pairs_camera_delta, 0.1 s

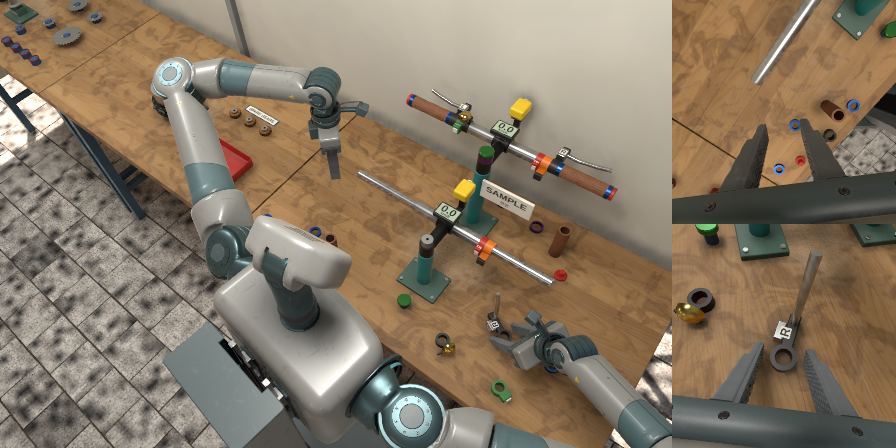R 418 274 1297, -22 5 97, 87 -45 22, 55. L -4 -147 1351, 10 57 82, 10 81 -58, 44. Base. Camera 1279, -9 -57 -82

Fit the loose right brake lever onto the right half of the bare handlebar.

R: position x=-1 y=+3 z=+6 rotation rx=+0.0 ry=+0.1 rz=+0.0 | L: position x=+0 y=+0 z=+0 rotation rx=+0.0 ry=+0.1 rz=+0.0 | base forward=+0 left=+0 turn_left=+0.0
